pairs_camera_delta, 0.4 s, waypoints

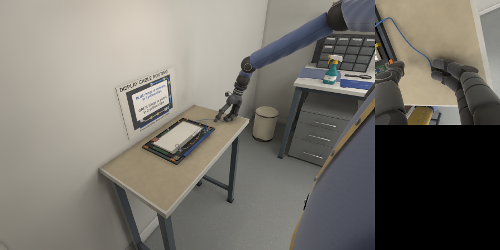R 251 -37 1247, -28 85 44, 82 -3 57, 65, tips 0 -91 176, 15 -3 167, -15 -4 167. Base. Camera 1468, -5 -85 -52

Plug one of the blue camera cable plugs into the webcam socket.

position x=+7 y=+4 z=+1 rotation rx=+0.1 ry=+8.4 rz=+4.9 grip=+3 thumb thumb_x=+0 thumb_y=-1 thumb_z=+0 index index_x=+0 index_y=+4 index_z=+6 middle middle_x=+0 middle_y=+1 middle_z=+1 | base forward=+0 left=+0 turn_left=+0.0
